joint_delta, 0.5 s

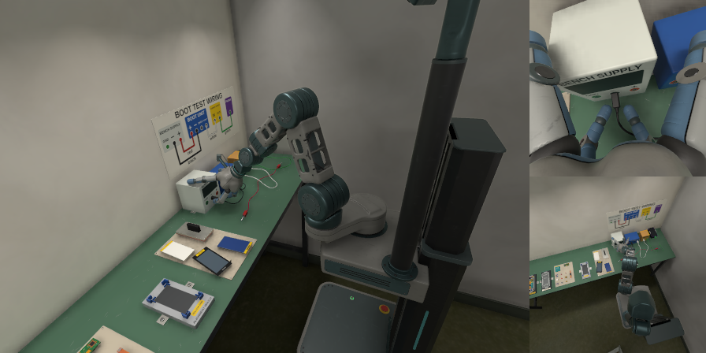R joints -51 74 15 127 -21 -1 129, 634 51 59, 68 8 -73, -58 -54 -61, 135, tips 0 -126 136, 126 0 136, 0 28 158, -29 0 159. Torso joints 540. Base. Camera 6 752 635, 42 -76 -49, -89 -44 -9

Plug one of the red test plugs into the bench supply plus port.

R523524460519439545431501t500500500i500500500m500500500r500500499
